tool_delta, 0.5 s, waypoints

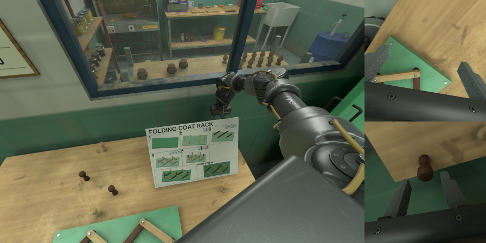R 212 681 662, -1 99 10, -99 0 -11, 47. L -530 605 -77, 0 100 0, -63 0 78, 110. Base. Camera 768, 0 72 69, 100 0 0

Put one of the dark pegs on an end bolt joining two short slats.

R504501532 L500500500 B500500500
